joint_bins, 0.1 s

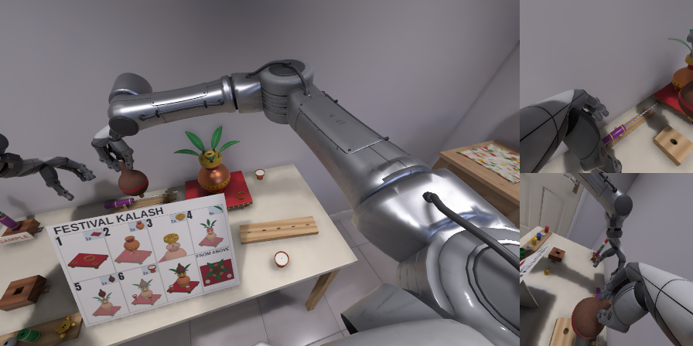R joints 95 29 -82 85 85 -47 21, 706 127 1018, 0 0 -100, 53 85 1, 16, tips 16 36 134, 25 67 135, 7 68 135, -12 63 131. L joints 76 54 -77 62 117 -50 -2, 800 294 925, -21 -33 -92, -92 38 8, 79, tips 11 -3 134, 25 -98 136, 6 -99 135, -12 -99 131. Torso joints 690. Base. Head -26 42. Camera 133 -34 1395, 66 -33 -67, -44 -90 0

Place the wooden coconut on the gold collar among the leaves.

132 129 132 127 133 122 126 2 128 128 128 128 128 128 128 128 128 128 128 128 128 128 128 128 128 128 128 195 128 128 128 128 128 128 128 128 128 128 128 128 128 128 128 128 128 128
